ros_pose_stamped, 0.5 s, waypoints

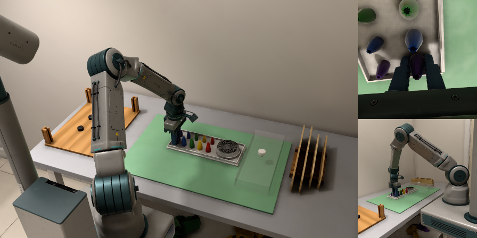R 563 55 31, 0 0 -100, -100 3 0, 21. Base. Camera -516 -505 1026, 72 36 -59, 42 -90 -4
pose: {position: {x: 0.5630, y: 0.0549, z: 0.0312}, orientation: {x: 0.697, y: -0.717, z: -0.001, w: 0.001}}
gripper: {position: 0.0208}
base: {forward: 0.0000, left: 0.0000, turn_left: 0.000}

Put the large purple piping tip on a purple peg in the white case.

pose: {position: {x: 0.5628, y: 0.0552, z: 0.0326}, orientation: {x: 0.697, y: -0.717, z: 0.000, w: 0.000}}
gripper: {position: 0.0358}
